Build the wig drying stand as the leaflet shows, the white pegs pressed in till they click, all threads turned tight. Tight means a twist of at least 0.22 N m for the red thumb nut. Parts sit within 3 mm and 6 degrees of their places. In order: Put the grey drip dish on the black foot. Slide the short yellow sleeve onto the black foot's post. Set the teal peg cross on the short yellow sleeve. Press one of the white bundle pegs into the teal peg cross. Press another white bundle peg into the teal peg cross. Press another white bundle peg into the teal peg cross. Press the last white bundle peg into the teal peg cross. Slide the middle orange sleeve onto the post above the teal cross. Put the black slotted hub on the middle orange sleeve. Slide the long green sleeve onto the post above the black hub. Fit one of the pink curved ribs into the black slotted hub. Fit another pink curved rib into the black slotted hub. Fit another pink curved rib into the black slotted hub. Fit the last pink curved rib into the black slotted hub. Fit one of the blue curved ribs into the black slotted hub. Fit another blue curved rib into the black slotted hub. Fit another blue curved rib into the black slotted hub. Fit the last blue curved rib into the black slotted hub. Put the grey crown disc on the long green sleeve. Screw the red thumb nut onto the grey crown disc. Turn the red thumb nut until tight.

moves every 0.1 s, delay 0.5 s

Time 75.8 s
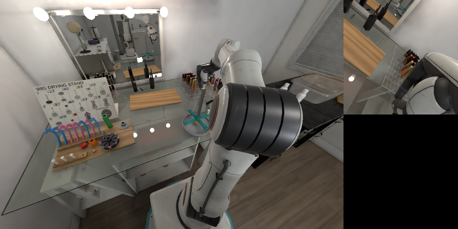C544 R544595417508599508474494596000t522552675i523582677m509562605r486557593l470556584e529529280

R442514468500498501500
R442514468499498501500
R443514468499498501500
R444514469
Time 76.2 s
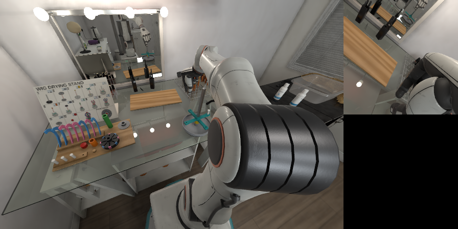C544 R520600406508599511472492596003t522549676i522584678m509562605r486557594l470556584e527529265

R443513469499498502500
R443513469499498502500
R442514468499498501500
R442515468499498501500
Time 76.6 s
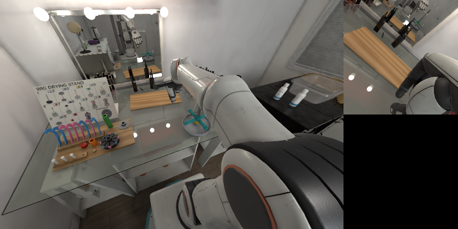C544 R494606391508599511469492595003t522549676i522584678m509562605r486557594l470556584e531530255

R442515468499498501500
R443514469
R443513469499498502500
R443514469
